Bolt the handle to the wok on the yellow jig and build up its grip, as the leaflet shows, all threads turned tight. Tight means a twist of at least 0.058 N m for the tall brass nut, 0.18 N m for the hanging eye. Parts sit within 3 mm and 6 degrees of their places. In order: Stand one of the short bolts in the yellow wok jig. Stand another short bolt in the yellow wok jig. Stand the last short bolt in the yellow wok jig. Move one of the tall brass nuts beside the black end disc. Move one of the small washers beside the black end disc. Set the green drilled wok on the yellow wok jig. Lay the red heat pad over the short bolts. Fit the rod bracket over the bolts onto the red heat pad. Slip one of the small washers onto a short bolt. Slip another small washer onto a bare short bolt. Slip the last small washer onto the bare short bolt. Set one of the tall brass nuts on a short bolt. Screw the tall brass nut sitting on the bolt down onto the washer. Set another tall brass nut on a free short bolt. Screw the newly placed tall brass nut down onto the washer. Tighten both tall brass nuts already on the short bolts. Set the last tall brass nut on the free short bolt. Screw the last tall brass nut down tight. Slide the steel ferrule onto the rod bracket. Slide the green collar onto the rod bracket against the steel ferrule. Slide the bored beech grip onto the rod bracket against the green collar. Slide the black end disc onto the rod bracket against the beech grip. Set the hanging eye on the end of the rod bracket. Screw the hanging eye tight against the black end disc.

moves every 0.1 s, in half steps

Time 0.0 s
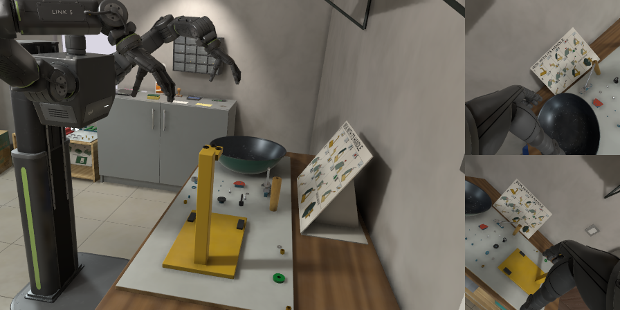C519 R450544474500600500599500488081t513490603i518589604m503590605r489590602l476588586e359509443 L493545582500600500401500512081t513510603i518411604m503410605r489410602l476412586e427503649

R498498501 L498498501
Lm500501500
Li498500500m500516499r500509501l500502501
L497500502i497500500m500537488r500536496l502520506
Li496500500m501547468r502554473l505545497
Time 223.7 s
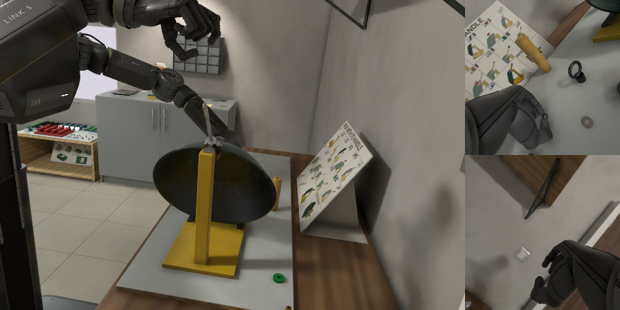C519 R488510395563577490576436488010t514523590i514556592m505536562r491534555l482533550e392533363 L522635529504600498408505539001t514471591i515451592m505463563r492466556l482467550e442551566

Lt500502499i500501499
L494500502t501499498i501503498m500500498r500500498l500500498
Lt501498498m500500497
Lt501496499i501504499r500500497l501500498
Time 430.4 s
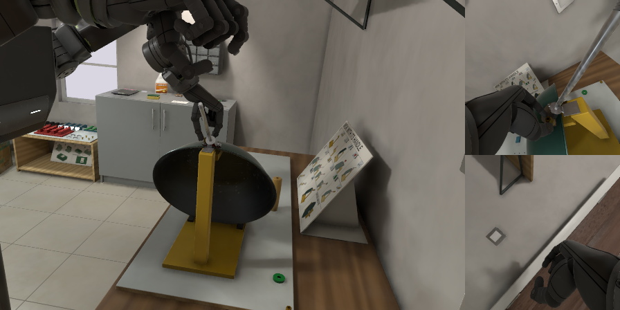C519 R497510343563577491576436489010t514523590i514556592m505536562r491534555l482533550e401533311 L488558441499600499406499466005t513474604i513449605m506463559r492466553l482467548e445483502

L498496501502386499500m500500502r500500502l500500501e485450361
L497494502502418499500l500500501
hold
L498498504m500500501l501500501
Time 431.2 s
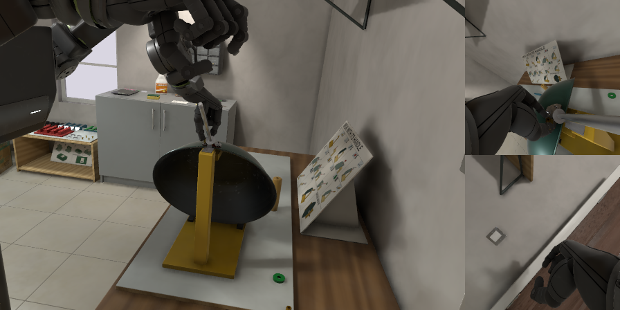C519 R497510343563577491576436489010t514523590i514556592m505536562r491534555l482533550e401533311 L488558440500600500430500429005t513474604i513448605m505463561r492466555l482467550e443477484

hold
hold
L498500504t500495500i501504500m500500501
hold
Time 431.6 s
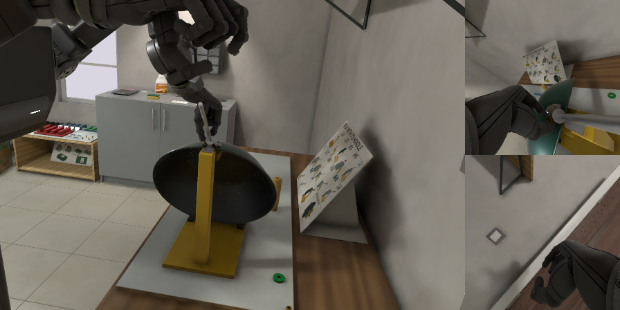C519 R497510343563577491576436489010t514523590i514556592m505536562r491534555l482533550e401533311 L488558440500600500430500429004t513473604i513449605m505463562r492466555l482467550e443477484

Li501505500
Lt500501500
Lt500496498i500504498m500500499r500500499l500500499
Lt500495498i500504498m500500497r500500498l500500498
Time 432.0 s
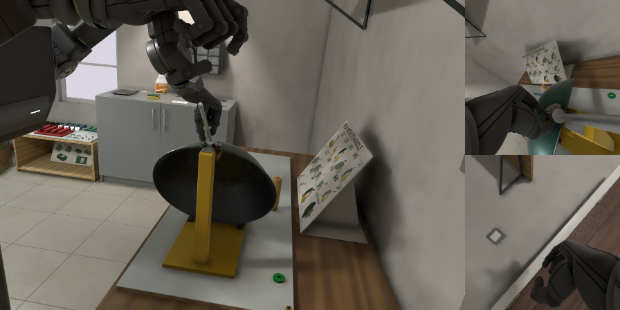C519 R497510343563577491576436489010t514523590i514556592m505536562r491534555l482533550e401533311 L488558440500600500430500429001t513471604i514452605m505463562r492466555l482467550e443477484

L499502503t500493499i500504499
Lt501494499m500500497r500500498l501500498
L497502502500514500500m500500498r500500498l501499498
L498502504500544500500m500500498
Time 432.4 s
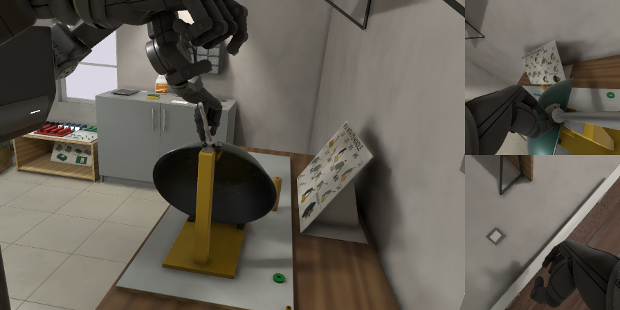C519 R497510343563577491576436489010t514523590i514556592m505536562r491534555l482533550e401533311 L488558440500600500428500430001t512470605i513452606m505463559r492466553l482467547e443477485

L499502503500570500500e492494553
L499500503500586500500
L498500504500592500500e502524593
L498500504499592498500e512552612
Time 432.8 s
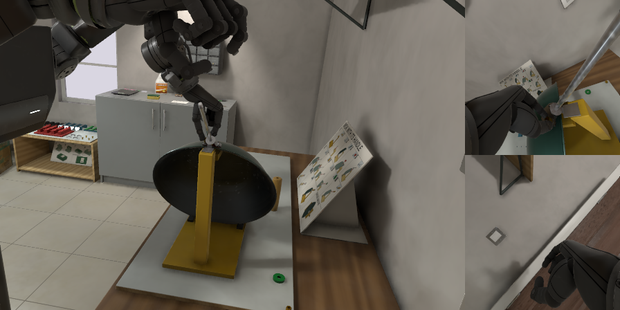C519 R497510343563577491576436489010t514523590i514556592m505536562r491534555l482533550e401533311 L488558440499600501403500475001t513470605i513451606m505463558r492466552l482466546e442477495

L499500503499592498500i501505498r500499499e514570618
L499500503497592499500e507572608
L499500503499576498500
L499498503499548498500
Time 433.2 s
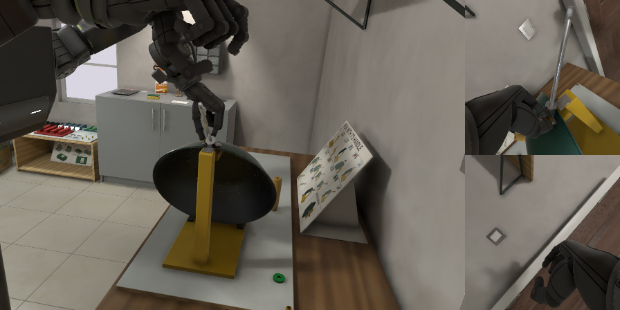C519 R497510343563577491576436489010t514523590i514556592m505536562r491534555l482533550e401533311 L488558441500600500403500524001t514470605i513452605m505463558r492465551l482466546e443487513

hold
Lt499495499
L498500501
hold
